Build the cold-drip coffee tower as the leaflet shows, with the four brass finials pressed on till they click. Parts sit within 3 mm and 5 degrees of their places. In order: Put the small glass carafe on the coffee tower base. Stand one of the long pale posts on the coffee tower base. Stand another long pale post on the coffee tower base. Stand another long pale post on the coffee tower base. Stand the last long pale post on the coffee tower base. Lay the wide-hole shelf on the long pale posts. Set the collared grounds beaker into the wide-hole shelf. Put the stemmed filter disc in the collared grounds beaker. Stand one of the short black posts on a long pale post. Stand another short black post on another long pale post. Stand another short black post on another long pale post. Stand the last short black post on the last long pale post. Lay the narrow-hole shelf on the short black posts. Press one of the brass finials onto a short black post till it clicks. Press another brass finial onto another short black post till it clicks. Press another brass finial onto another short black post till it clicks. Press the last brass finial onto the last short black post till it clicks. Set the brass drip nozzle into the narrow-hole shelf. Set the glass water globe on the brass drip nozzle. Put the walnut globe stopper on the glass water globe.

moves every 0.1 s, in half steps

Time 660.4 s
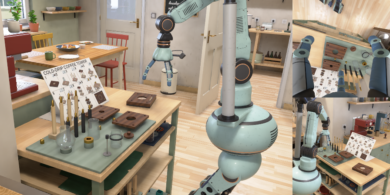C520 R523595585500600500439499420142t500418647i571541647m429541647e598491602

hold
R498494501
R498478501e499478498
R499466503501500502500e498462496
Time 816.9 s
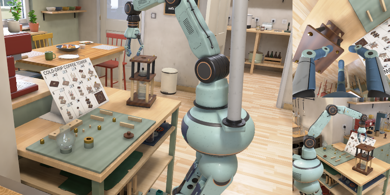C520 R482585673500600501400500505043t500469647i525514647m475515647e538502611

R474514399497476500500t500506500i495497500m505497500
R474520399497478500500t500503499i496498499m504497499
R474524402500478500500t500507497i489494496m511493496
R475530404500478500500t500501500i499500500m501499500
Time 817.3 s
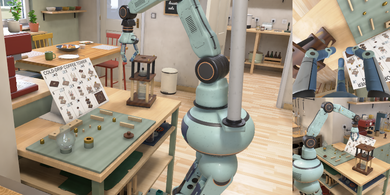C520 R477589651500600501401500488027t500477645i518510645m482510645e539496599

R475536404497478500500m498501501
R476544408497478500500
R477548412498478501500
R479554414498480501500
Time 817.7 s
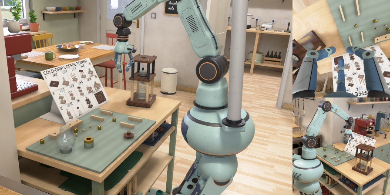C520 R472599631500600500404500471033t500475647i521512647m479512647e538495592

R478558417500480500500
R479562421500482500500
R479566424498482501500
R482564434498484501500
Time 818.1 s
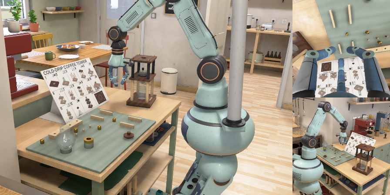C520 R467613614500600501409500458034t500475647i521513647m479512647e532497588

R488560448498488501500
R492556465498492501500
R495556478
R497554490500498500500
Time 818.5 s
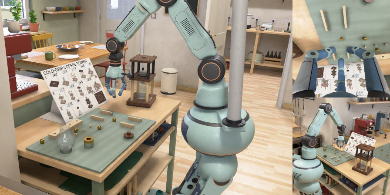C520 R466626607500600500411500454034t500475647i521513647m479512647e525501587

R499556496
R500556500
R501558502
R500556500
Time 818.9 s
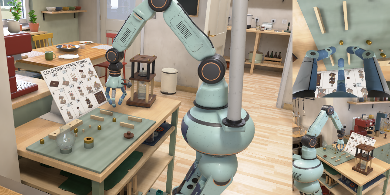C520 R466638607501600500411501454034t500475647i521513647m479512647e518507589

R500556500
R500554500
R500550500
R500536500
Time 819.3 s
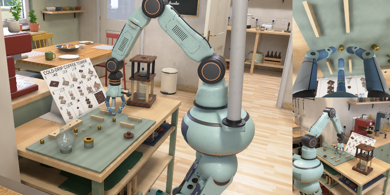C520 R466650607501600500411501454034t500475647i521513647m479512647e512514591

R500522500
R500512500
hold
hold
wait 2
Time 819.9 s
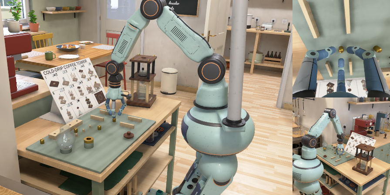C520 R466652607500600500411500454034t500475647i521513647m479512647e510515591

R497514503
R494526505
R495532504
R498532501
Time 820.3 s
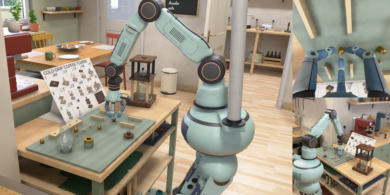C520 R465656607500600500411500454034t500475647i521513647m479512647e508519593

R500526500
R500516500
R500508500
hold
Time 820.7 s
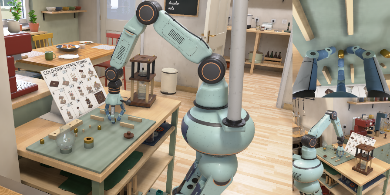C520 R465660607500600500411500454033t500475647i521512646m479512646e506521593

Rm500501500
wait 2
R500498500
R500490500
R500490500
hold
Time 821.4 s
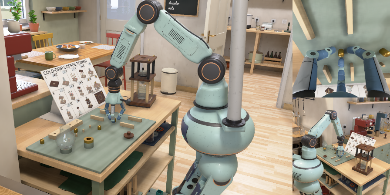C520 R465658607500600500411500454034t500475647i522513647m479512646e506520593

hold
hold
Rt500512500i489494500m510494500
hold
Rt500511500i490494500m510494500
